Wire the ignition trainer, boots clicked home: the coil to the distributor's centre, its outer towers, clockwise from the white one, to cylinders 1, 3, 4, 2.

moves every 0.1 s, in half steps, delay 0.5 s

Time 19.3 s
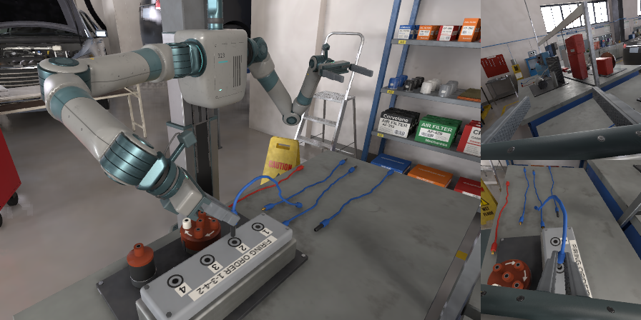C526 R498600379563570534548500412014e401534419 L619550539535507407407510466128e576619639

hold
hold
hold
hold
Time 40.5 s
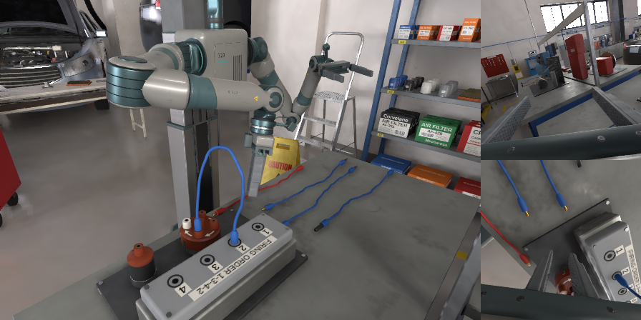C526 R513613425482596477516480403034e447532410 L619550539535507407407510466128e576619639

R635534515494462539500e679524635 Le498500499
R629538512494470529500e658532639
R609540506495480516500
R582538500496490505503
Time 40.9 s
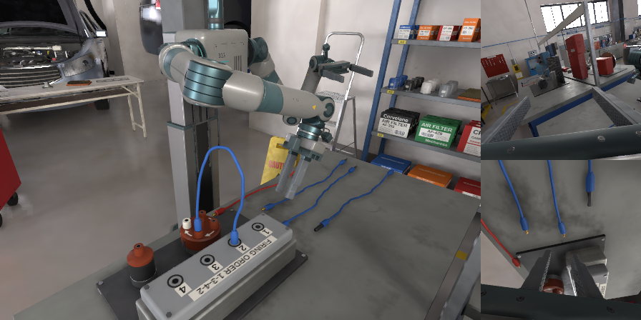C526 R537617429463587468544487411042e487533419 L619550539535507407407510466128e576619639

R547534497
R521524494
R505514494500498497500
hold
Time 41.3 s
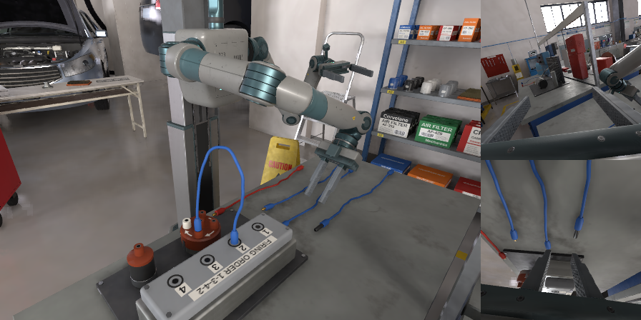C526 R561623432450575457564499424042e519538440 L619550539535507407407510466128e576619639

hold
R497500497
hold
hold
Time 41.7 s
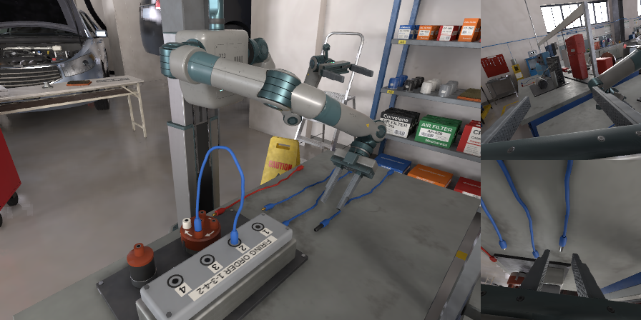C526 R572629432449573454567500426045e528545452 L619550539535507407407510466128e577619639

hold
hold
hold
hold
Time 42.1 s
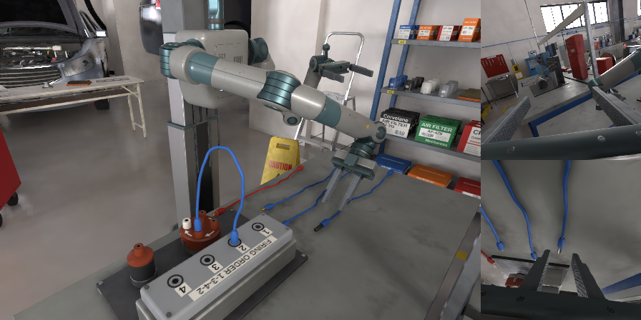C526 R573630432450574454568500427045e529545452 L619550539535507406406510466128e576619639

R496498499
R494498498
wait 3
R491508498500500500497
R488518496499500502493
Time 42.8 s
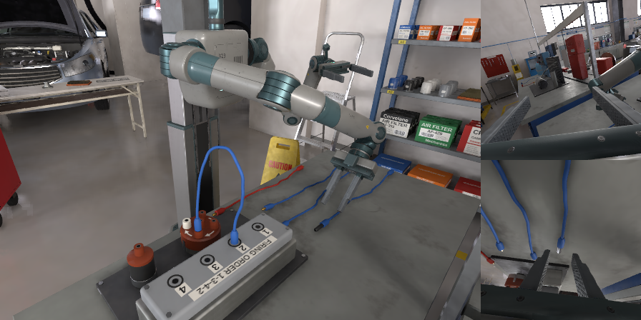C526 R572630431450574454568500427045e528545452 L619550539535507406406510466128e576619639

R482532490497502503500
R482540488497502503496
R482544488497502503500
R483542489
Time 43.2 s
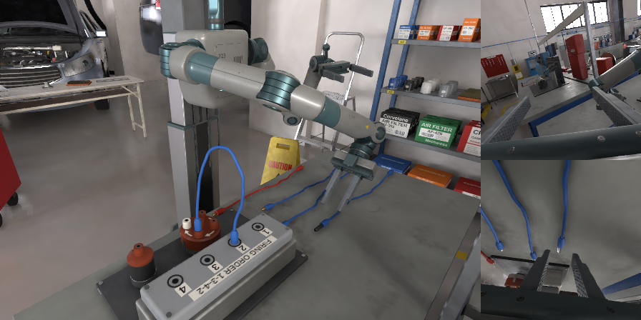C526 R572630431450574454568500427044e528545451 L619550539535507406406510466128e576619639

R486536491
R488526493
R493514496
R494506498
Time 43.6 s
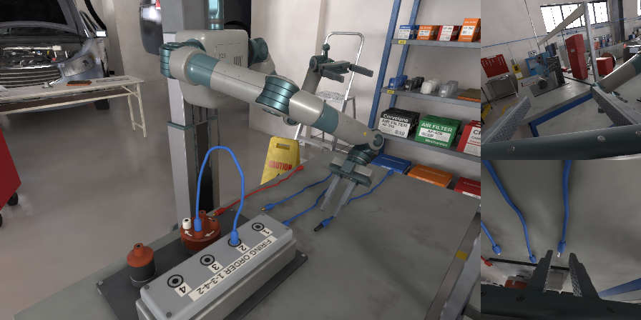C526 R570636429449572454567500426034e528549452 L619550539535507406406510466128e576619639

hold
R497500500500500500466
hold
hold
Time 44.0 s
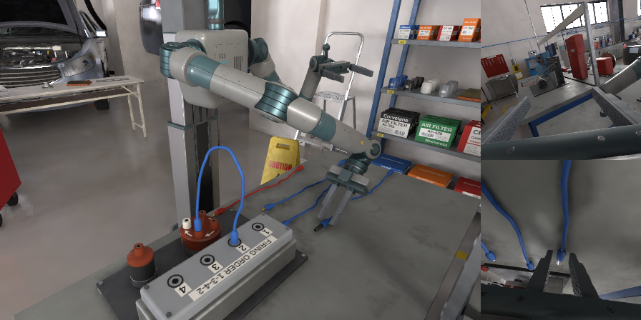C526 R568642428448572453567500426034e527554452 L619550539535507406406510466128e576619639

R497498500
hold
hold
R498474499498502496500
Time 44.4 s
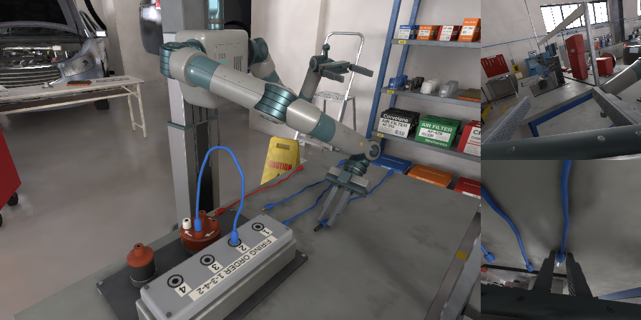C526 R568642428448572453567500426017e527554452 L619550539535507406406510466128e576619639

R497454495499506492500e491458480
R492440478499510486500e478444461
R484442456501514480500
R472442423500520472500
R464438398499526463500
